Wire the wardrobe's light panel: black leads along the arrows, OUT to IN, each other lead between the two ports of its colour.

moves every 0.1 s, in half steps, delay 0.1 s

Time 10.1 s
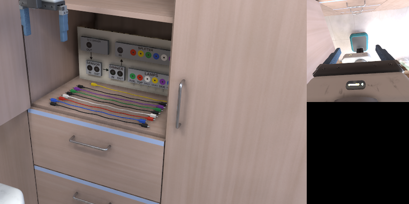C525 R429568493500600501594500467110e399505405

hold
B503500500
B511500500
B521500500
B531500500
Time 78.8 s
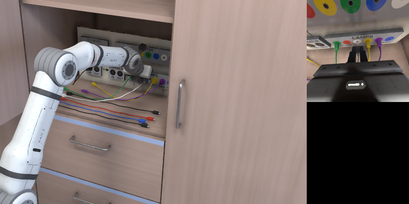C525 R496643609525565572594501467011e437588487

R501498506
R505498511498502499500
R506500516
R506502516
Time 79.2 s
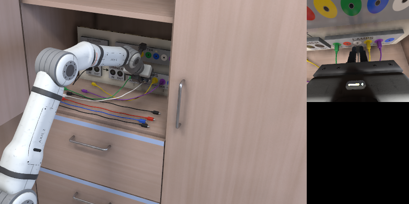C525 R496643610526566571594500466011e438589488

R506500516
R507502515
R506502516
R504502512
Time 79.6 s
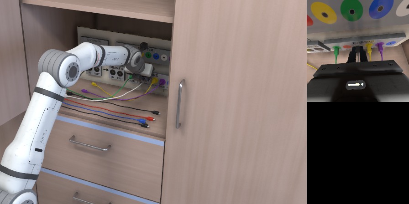C525 R497643613526566571594500466011e439591491

R505502513
hold
hold
R503500507
R500500500
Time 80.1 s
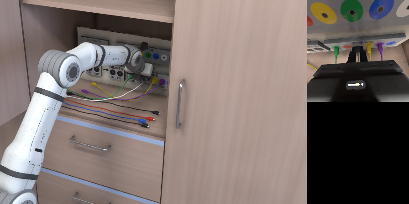C525 R497643613525567570594500466011e439591491

R498498499
R498498499500500500500
hold
hold
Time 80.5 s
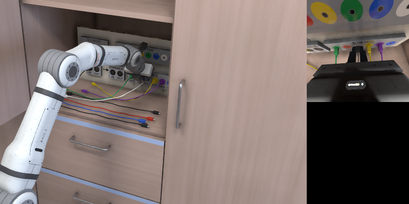C525 R497643613526566570594500466011e439591490

R500498500500500500510
R498498499500500500509
hold
hold
hold
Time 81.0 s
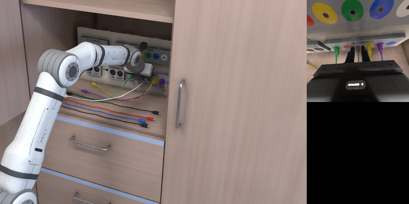C525 R497643613526566570594500466020e439591490

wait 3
R499496497
R498488492
R496478485
R493472478500502500500
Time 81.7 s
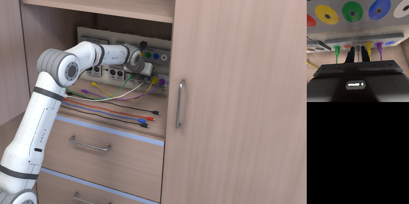C525 R497641612526566570594500466020e438590490

R494476474500508500500
R496484468500516500500
R498498460500526500500
R502506455500534500500
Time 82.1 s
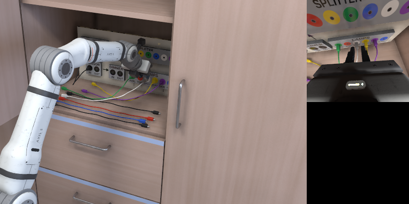C525 R496637607530566569592500460020e435587485

R504510452500538500500
R504514452499538502500
R506514453499540502500
R506514453500542500500
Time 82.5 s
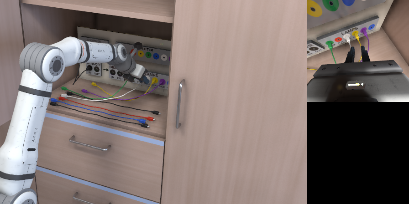C525 R496639597546566559579500438020e430583480

R504512452501542498500
R505512450500540500500
R506514453500540500500
R506514453500542500500
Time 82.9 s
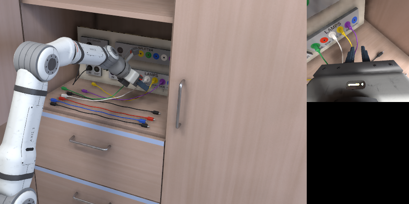C525 R498643585563566541554501416020e427582478

R504514452500542500500
R504514452500540500500
R504514452500540500500
R504514452499540502500
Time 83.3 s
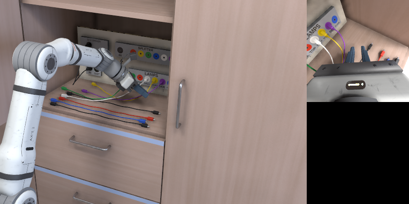C525 R499646575572566521527501404020e426582479

R504514452499540502500
R504514452500540500500
R504512452500542500500
R504512452500540500500
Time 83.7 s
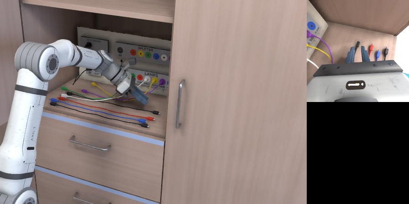C525 R500649565575566499498502400020e426583481

R505514455498538499500
R504512459498534499500
R503508471499526502500
R502506480499518502500
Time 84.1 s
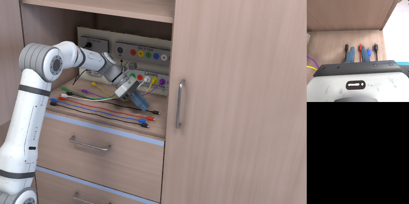C525 R501651556572566480472501404020e428585485

hold
R499502497500502500500
hold
hold
